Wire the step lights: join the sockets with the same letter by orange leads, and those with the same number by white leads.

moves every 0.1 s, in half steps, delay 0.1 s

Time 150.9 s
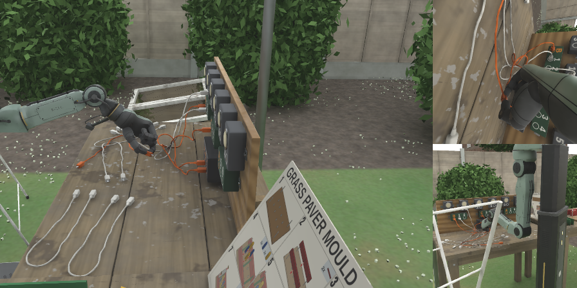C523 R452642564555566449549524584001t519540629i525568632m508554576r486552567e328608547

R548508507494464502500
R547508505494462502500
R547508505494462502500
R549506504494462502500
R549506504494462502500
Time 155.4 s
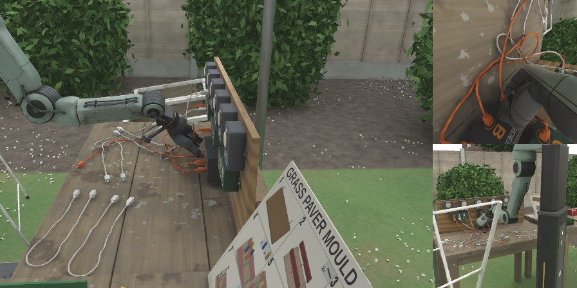C523 R493645570575564483491535593002t521540629i524568632m508554576r487552567e371596548

R507502502
R503502501
R498502501
R496502500
R496502500
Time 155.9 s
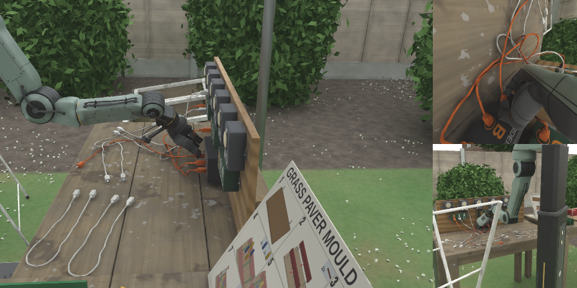C523 R493645570575564483491535593002t521540629i524568632m508554576r487552567e370596548

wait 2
Rt505525486i506477483m500500501r500500501
Rt503513494i502490491m500499506r500498505
Rt502499499i500506497m500499510r500497509
Rt502492501i499512498m500501508r500499508
Rt502491501i498513499m500500507r500499508
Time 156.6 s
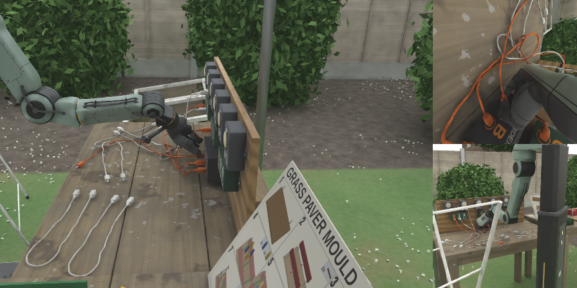C523 R493645570575564483491535593006t521538629i524573630m508553584r487549575e370596548

Rt502491501m500499505r500499507
Rt500498499i499503500r500499506
Ri500499500r500500501
R494498500
R483494500t500501500r500500498
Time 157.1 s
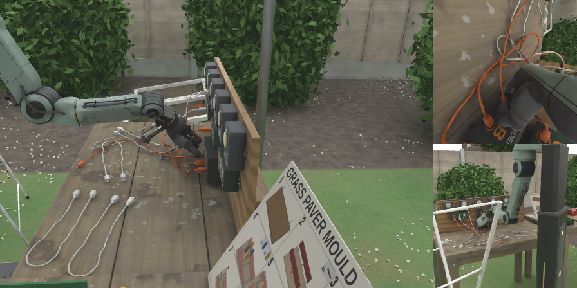C523 R492645570575564484490535593015t522532629i523580630m508552589r487548581e370597548

R468490502500502500500
R457486504500506500500
R448484505502514499500
R446484504504526499500
R443484503506534498500
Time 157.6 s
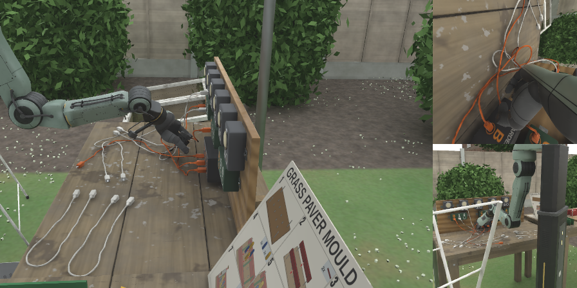C523 R480642570573564476501534594014t522532629i523580630m508552589r487548580e356602549

R442484501506536498500
R442486499506536498500
R444486499506536498500
R444486499505534496500
R441488498505534496500
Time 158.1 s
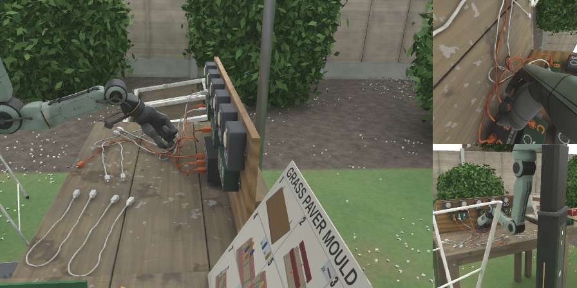C523 R463637569563564457534528590014t522533629i523580630m508552589r487548580e339607549

R441488498505536496500
R443488497505536496500
R443490497505536496500
R442492495504536494500
R442492495504536494500
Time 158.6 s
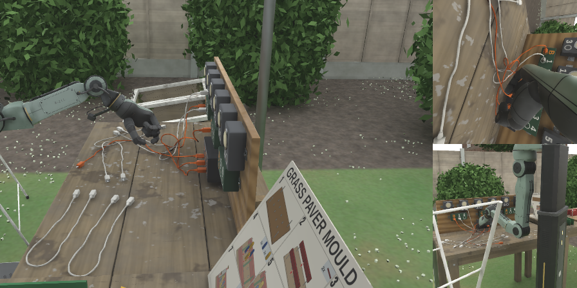C523 R446634568549564441563521575014t522533629i523580630m508552589r487548580e325608547

R439492494502536495500
R442492495502536495500
R442494495502536495500
R441494493502536495500
R441494493500536496500
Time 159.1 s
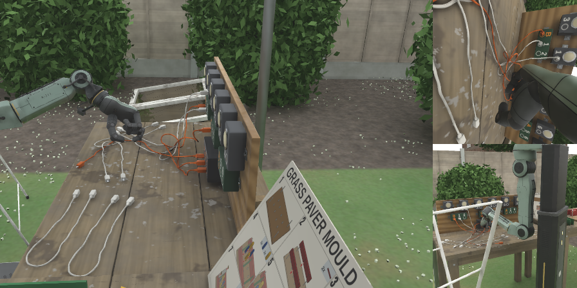C523 R431632566532564430584515552014t522533629i523580630m508552589r487548580e319608543

R441496493500536496500
R439498494500536496500
R439500494500536496500
R441500493500538494500
R441502493499538496500
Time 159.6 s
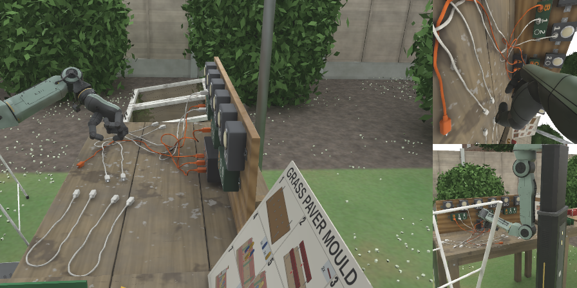C523 R413631563511564424597509522014t522533629i523580630m508552589r487548580e317608541

R441506493499536496500
R441510493499534496500
R441516493497532497500
R450522494497524499500
R464530497
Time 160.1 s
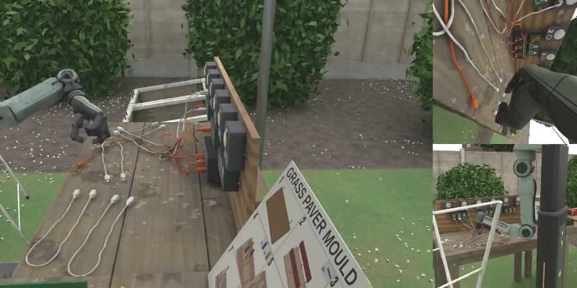C523 R395634561490563423599503489014t522533629i523580630m508552589r487548580e318608539

R480526497
R491512499
R498504501501502502500
hold
hold
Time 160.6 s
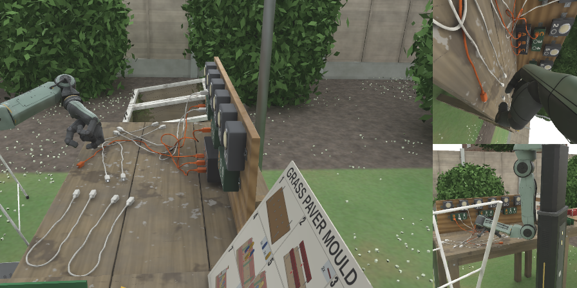C523 R392637561488563423599503487014t522533629i523580630m508552589r487548580e317608538

hold
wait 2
R498526494498502494500t500503500i500497500
R494550491496502491500t500502499i500498499r500500499
R494556490496502491500t501510496i502490496m500500498r500500497
R495550493499502492500t500501500i500498500m500501500r500501500
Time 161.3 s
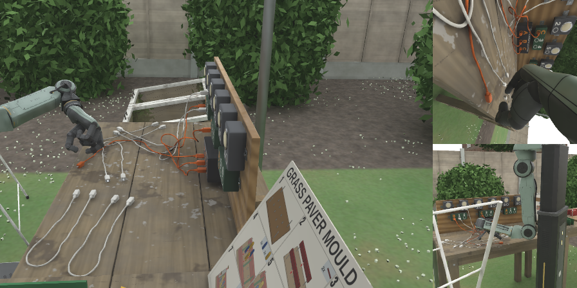C523 R392644560490561422599499486011t523535628i523578630m508552589r487548580e316607536

R497538497500502494500t500503499i500497499r500501500
R499528498t500509497i501491497m500500498r500500498
R500518500t500498501i500501501m500500501r500499501
R500512500i499504503
R500508500t500494503i499506503r500500502
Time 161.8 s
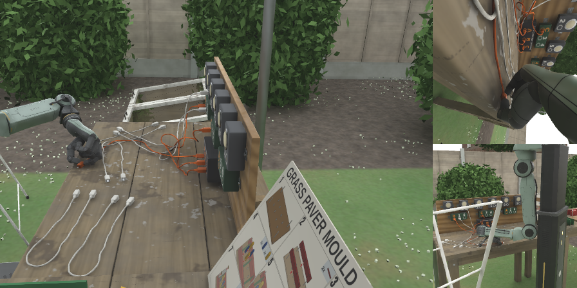C523 R391653559491561421599495485004t522540627i524573629m508552588r487548579e316607536

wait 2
Rt501496502
Rt501499501i500499500
Rt501503501i501495500
hold
Ri501495500
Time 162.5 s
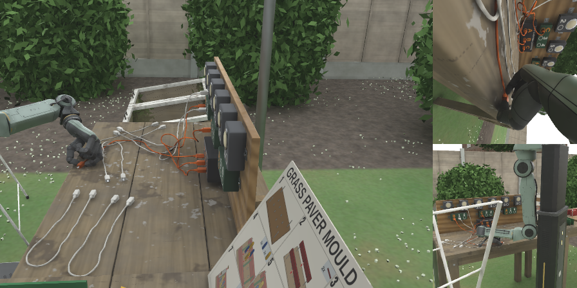C523 R391653559491561422599495485007t521538628i524575631m508553590r487548580e316607536

Rt501502500i501495500
Ri501495500
Rt501503500i501494500
Rt501502498i501495497
Rt502512493i502487492m500500497r500500497
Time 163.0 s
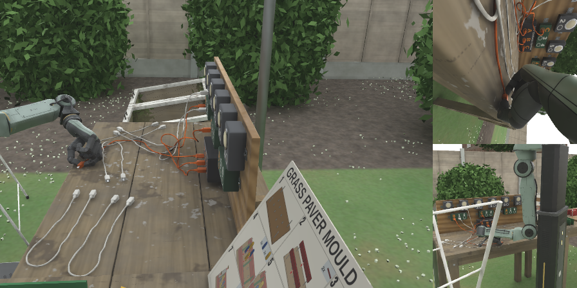C523 R392653559491562422599495485002t522540629i524572632m508553590r487548580e316607536

Rt503521488i504479486m500499496r500500496
Rt504523487i505478486
Rt504524487i505477486m500500496r500500496
Rm500500496
Rm500500496r500500497
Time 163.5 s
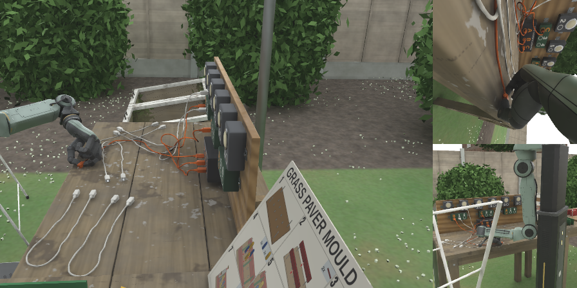C523 R391653559491562422599495485001t522542628i524571630m508552585r487548575e316607536

Rm500500496r500501497
hold
Ri505476485m500500496r500501497
hold
Rm500501497r500501497
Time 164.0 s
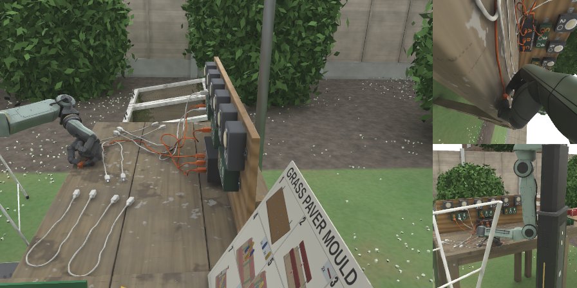C523 R391653559491562422599495485001t522542628i524571631m508552579r487550570e316607536

R499502498
R499490498
R501474497m500501499r500501499
R510456492t503522487i504478486
R521442481t503518489i504482488m500501498r500501498
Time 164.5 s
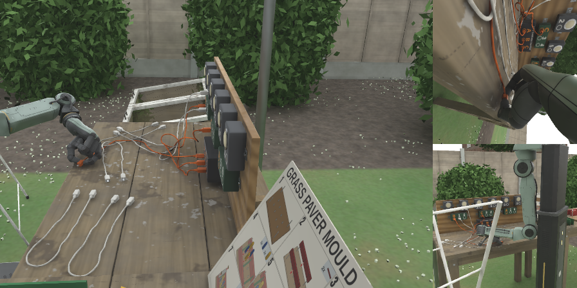C523 R392649558491562422599495485001t522542628i525570631m508554576r487551568e316607536

R542440466500496500500t502514492i502485491m500501497r500501498
R563444452501492502500m500500499
R573454441499488503500t503517491i504483490r500501500
R577464439498484501500t503520489i504481488r500500501
R580470441498478501500t504522488i505479486m500500501
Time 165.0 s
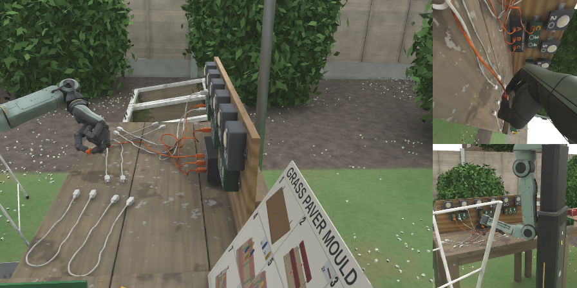C523 R405636548493562422599498490002t521541628i524570631m508554574r487552566e313607537

R580474441500472500500t504524486i505477484
R579478443500470500500m500500501
R576482446499466503500
R574484449499464503500
R572484452499462503500
